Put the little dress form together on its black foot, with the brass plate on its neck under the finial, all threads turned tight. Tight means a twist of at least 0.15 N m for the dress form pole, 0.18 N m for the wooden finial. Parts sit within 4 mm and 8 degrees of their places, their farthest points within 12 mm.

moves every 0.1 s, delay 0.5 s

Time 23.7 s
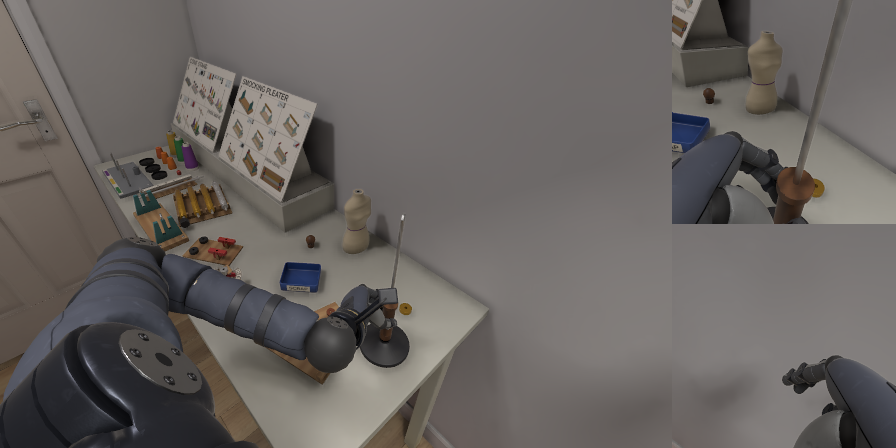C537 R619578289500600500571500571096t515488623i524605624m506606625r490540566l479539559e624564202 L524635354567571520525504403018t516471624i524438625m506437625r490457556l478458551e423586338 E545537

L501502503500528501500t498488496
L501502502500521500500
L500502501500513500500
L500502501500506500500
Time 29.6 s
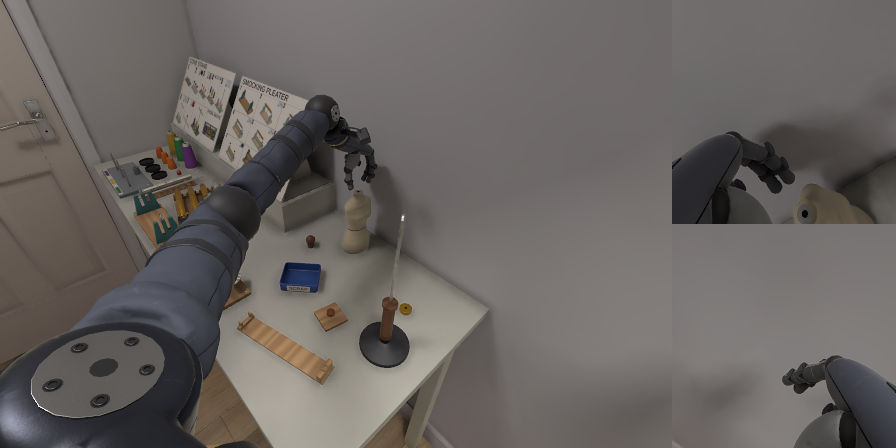C537 R619578289500600500571500571096t515488623i524605624m506606625r490540566l479539559e624565201 L514608436501600500428500431042t515482624i524424625m506424625r490460566l479461560e458575352 E545537

L500503500
hold
hold
Lt500498500i500502500m500503500
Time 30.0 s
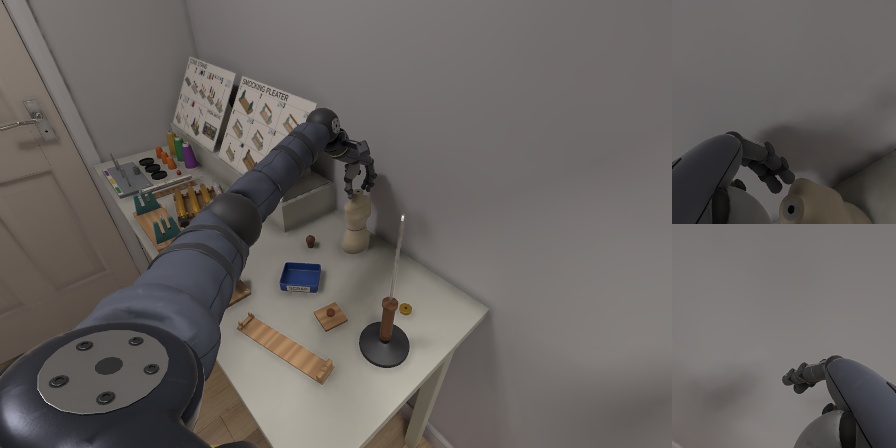C537 R619578289500600500571500571096t515488623i524605624m506606625r490540566l479539559e624565201 L514614436501600500428500431042t515482624i524424625m506424625r490460566l479461560e458578352 E545537

Lt500495500i500505500m500505500
Lm500505500
Lt500501500i500505500m500505500
Lt500502500i500505500m500505500
Li500505500m500505500
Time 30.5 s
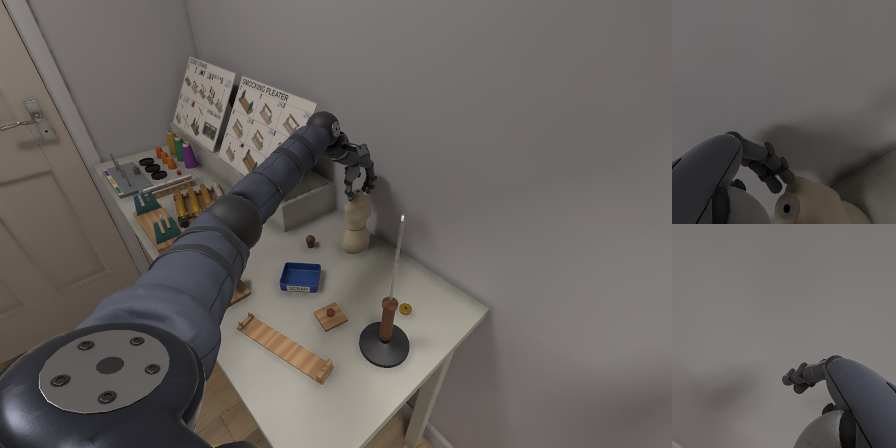C537 R619578289500600500571500571096t515488623i524605624m506606625r490540566l479539559e624565202 L514615436501600500428500431042t515481624i524425625m506425625r490460566l479461560e458578352 E545537

Li500505500m500505500
Li500505500m500505500
Li499500500m500505500
Lt500495499i499501499m500501499r500500499l500500499
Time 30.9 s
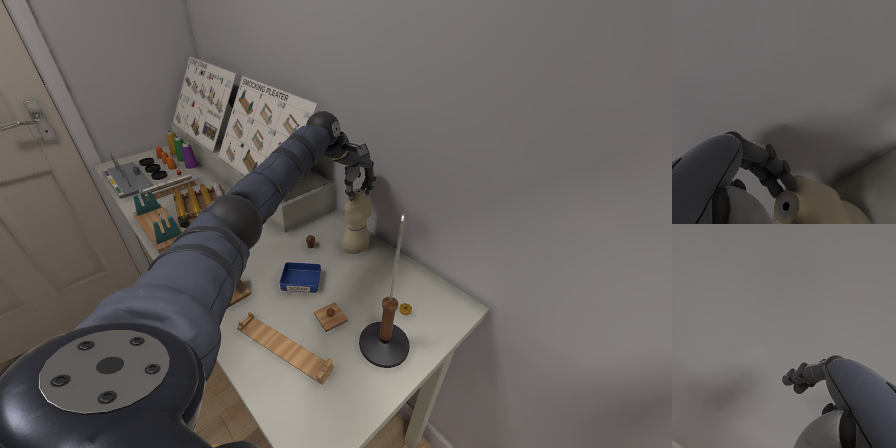C537 R619578289500600500571500571096t515488623i524605624m506606625r490540566l479539559e624565202 L514615436501600500428500431034t515480624i524431625m506432625r490460566l479461560e458578352 E545537

Lt500490498i499502499m500502498r500500498l500500498
L499500499t500491499i500503499r500500497l501500497
L499497499i500504499m500504498r500500497
L498493499i500505499m500505498r500500497l501500497
